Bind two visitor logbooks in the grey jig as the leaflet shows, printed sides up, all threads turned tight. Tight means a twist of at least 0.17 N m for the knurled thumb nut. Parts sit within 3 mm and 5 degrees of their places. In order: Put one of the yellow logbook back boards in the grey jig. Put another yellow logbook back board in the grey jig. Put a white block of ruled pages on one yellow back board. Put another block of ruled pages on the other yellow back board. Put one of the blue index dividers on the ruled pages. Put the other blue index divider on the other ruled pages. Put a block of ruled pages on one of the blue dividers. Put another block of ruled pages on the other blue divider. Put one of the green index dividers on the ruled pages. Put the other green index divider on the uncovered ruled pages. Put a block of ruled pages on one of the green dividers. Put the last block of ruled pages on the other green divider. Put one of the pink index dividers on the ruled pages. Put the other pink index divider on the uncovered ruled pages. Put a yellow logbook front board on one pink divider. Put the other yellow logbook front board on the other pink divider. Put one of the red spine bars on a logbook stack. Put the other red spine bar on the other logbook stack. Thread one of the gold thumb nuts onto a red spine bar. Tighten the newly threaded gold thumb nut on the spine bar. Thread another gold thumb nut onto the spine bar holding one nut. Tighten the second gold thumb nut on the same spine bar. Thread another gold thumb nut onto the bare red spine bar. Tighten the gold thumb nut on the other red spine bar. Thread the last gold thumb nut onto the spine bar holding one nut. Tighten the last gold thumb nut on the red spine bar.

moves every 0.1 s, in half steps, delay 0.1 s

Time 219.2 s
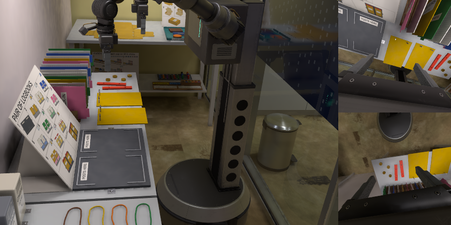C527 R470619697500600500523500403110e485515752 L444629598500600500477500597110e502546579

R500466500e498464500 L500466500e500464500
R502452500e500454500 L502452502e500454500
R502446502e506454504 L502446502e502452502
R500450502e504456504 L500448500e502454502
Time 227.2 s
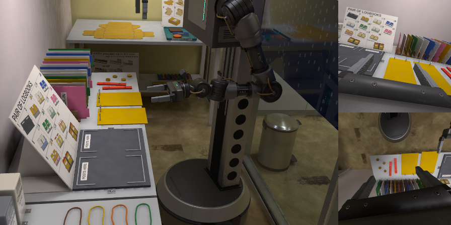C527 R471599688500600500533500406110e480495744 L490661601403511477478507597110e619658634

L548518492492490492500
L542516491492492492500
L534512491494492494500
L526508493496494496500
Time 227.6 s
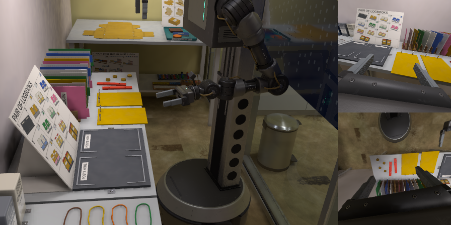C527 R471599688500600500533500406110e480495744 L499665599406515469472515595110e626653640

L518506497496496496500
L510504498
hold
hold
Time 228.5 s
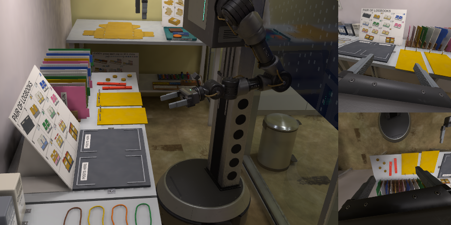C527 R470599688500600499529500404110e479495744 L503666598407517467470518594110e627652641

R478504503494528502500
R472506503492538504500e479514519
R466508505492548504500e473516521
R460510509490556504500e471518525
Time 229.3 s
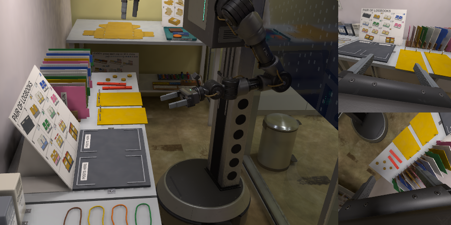C527 R452604692489599488448484416110e468503754 L503666599407517467470518594110e628652641

R437520530482586503500e465532541
R437524536482590503500e465536541
R435526542480594501500e467540543
R436528546480594501500e468542545
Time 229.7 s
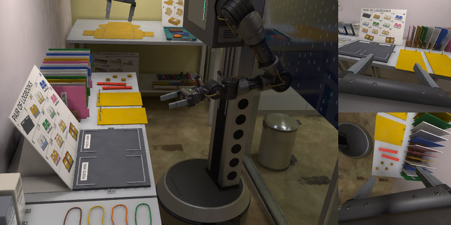C527 R438609700479597485408475470110e460511763 L503666599407517467470518594110e627652641

R436530554478594503500e471544545
R440532560478594503500e472546545
R444534564478594503500e474546545
R448534566478590503500e479546543
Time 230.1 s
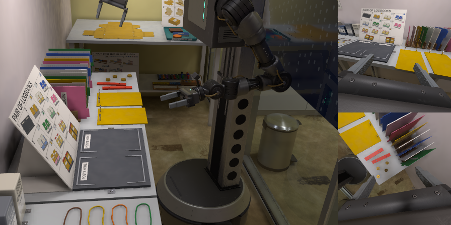C527 R426616713468594488412474539110e454521773 L503666599407517467470518594110e628652641

R452534568478588505500e481546543
R458534571478584507500e485546542
R466532569480578507500e489542538
R470530567480574507500e491540536
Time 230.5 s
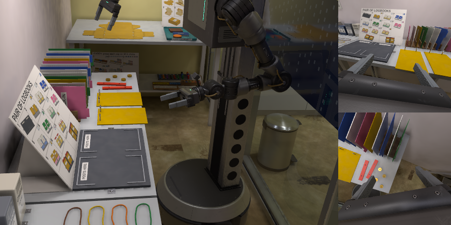C527 R418623726460591495446481582110e451531783 L503666599407517467470518594110e627652641

R474528565482568507500e493538534
R480528561484560509500e495534532
R484524556486554510500e497530526
R488520550486548508500e499526524
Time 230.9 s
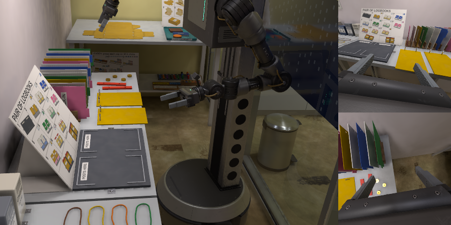C527 R413629739454589503490491599110e450538790 L503666599407517467470518594110e627652641

R491516542488540508500e499522520
R493514536492532506500e497522516
R495512528494522504500e500516510
R497508518496516504500e500508508
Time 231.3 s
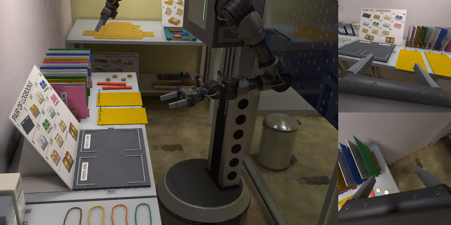C527 R411632747451587508516499599110e450543794 L503666599407517467470518594110e627652641

hold
R500500502
R500500500500500500500
hold
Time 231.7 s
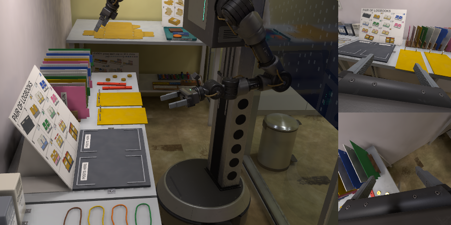C527 R411632748451587509518500598110e450543794 L503666598407517467470518594110e627652641

hold
B500500501
B500500505
B500500512
B500500520
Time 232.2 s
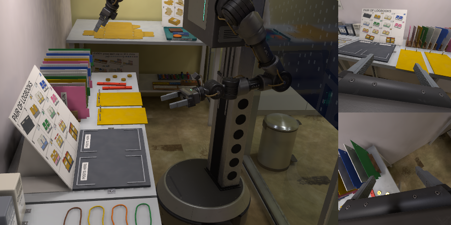C527 R410632746451587508517500599110e448543792 L504666598408517465468518593110e628652642

B500500528
R498500496 L502502498 B500500536
B500500542
B500500548
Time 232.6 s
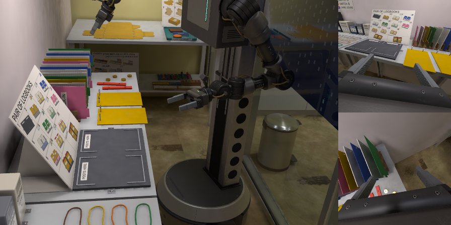C527 R406632729450587503506500600110e439543779 L515667592412517456459518589110e634651649

B500500554
B500500560
R500498498 L502498500500498500500 B500500565
B500500569
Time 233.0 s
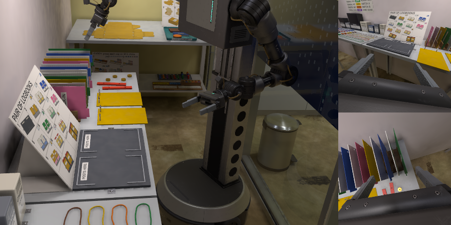C527 R403632699450587494488500599110e426543755 L535666584421517440443518580110e641651662

B500500574
B500500577
L501500498 B500500578
B500500582
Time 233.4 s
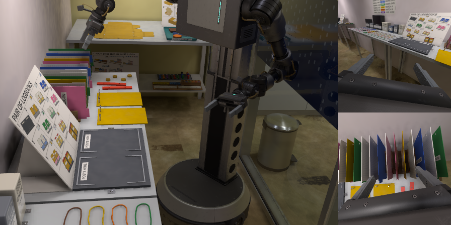C527 R407632661453587483466500594110e417543720 L562666580438517424426518565110e647651681

B500500582
B500500584
B500500582
B500500581
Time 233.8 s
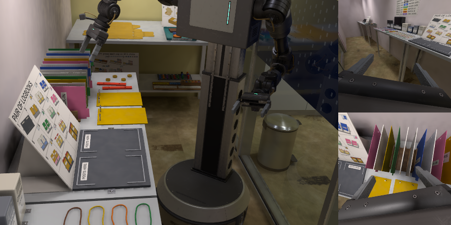C527 R421632622459587472443500582110e416543682 L592666582459517410412518544110e649651701

B500500580
B500500578
B500500574
B500500570
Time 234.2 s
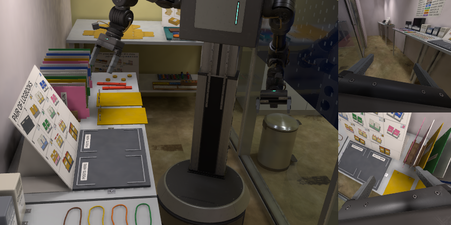C527 R446632586468587462424500565110e424543647 L621666593484517403403518519110e646651721

B500500566
B500500562
B500500555
B500500550
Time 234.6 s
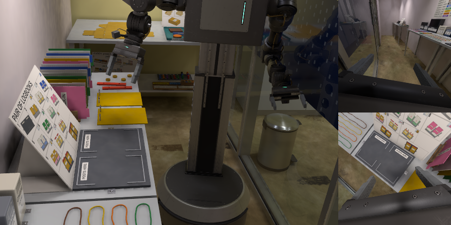C527 R466632568474587457414500551110e436543621 L638666603500517401402518503110e640651735

R499500503 B500500543
L498500501 B500500535
L498500499 B500500529
R498500500 B500500522
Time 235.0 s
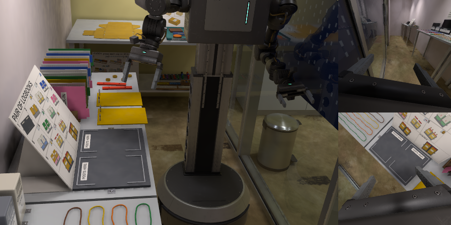C527 R481632558479587455409500541110e445543606 L648666612511517402402518492110e635651743

B500500514
R498500500 L498500500500502500500 B500500506
L498500500 B503500501
B511500500
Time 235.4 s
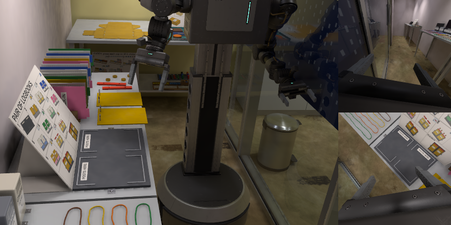C527 R484632555481587454408500539110e448543603 L650666614513517402402518490110e634652744

B520500499
B529500499
B538500500
B545500500
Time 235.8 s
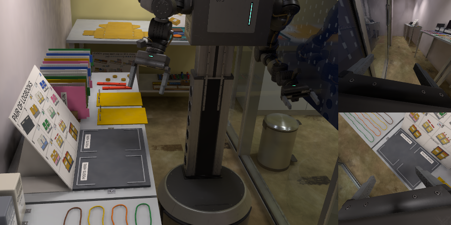C527 R486632543481587454408500539110e449543591 L651666601513517402402518490110e636652732

B551500500
R500500500 B557500500
B562500501
B565500501
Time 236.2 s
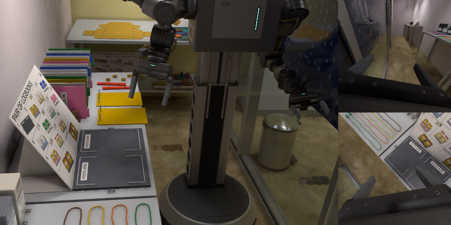C527 R489632519481587454408500539110e452543566 L654666577513517402402518490110e639652708

B568500501
B569500500
B569500500
B566500500
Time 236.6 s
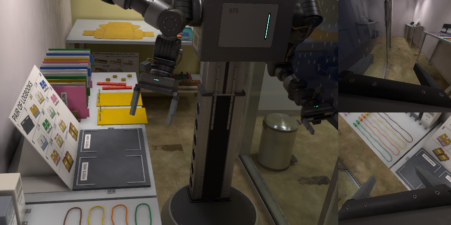C527 R493632488481587454408500538110e456543536 L658667547513517402402518490110e642652678

B564500501
B561500501
B555500500
B549500500
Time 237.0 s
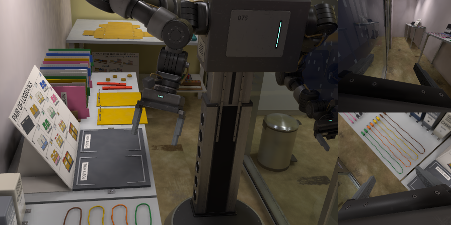C527 R497633459481587454408500538110e459543510 L662667518513517402402518490110e646652651

B541500500
B534500500
B526500500
B516500501
